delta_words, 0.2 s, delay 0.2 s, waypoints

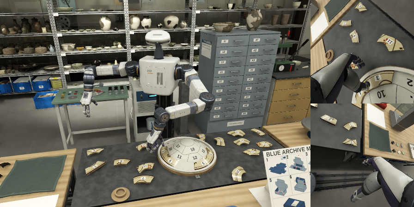R -458 643 1380, 11 94 33, -31 34 -89, 96, tips 15 -12 123, 23 106 124, 6 106 125, -10 40 66, -21 39 60. L 4 756 1074, 37 92 9, 90 -38 22, 52, tips 15 -13 124, 24 -80 125, 7 -80 126, -10 -40 66, -22 -39 59. Base. Camera 849, -1 40 92, 100 2 0

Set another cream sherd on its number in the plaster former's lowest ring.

R right 0 tipaway 0t500500500i500500500r499500500l500500500 L left 52 up 12 near 123 tipnear 13 ccw 57 tipleft 13 open 1t500500500i500500500m500500500r500500500l501500500 B501500501
